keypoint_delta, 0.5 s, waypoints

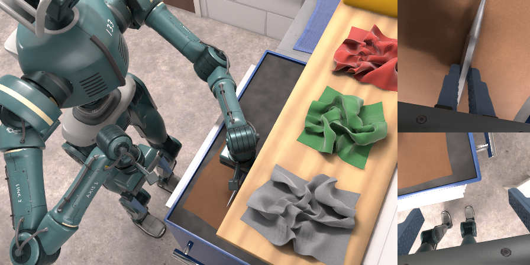R -219 897 365, 22 96 -15, -50 -2 -87, 110. L 8 1000 435, 0 100 0, -87 0 50, 13. Base. Camera 1417, -10 86 50, 99 12 0

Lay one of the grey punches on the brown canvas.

R500500500 L500504500511500494489500506
